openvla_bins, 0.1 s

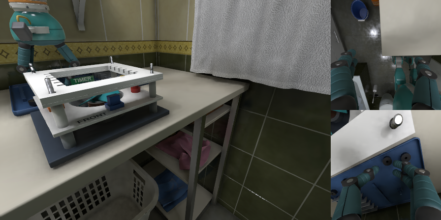R -269 -69 372, -3 86 51, -93 15 -32, 30, tips 0 -24 146, 12 23 147, -12 23 146. L -394 10 -41, 0 90 44, 76 -28 58, 126, tips 0 75 145, 12 -74 147, -12 -74 147. Base. Head -40 26. Camera 895, 0 -90 -44

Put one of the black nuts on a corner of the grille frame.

128 129 128 120 124 123 61 128 128 128 128 128 128 128 128 128 128 128 128 128 128 128 255 128 128 128 128 128 128 128 128 128 128 128 128 128 128
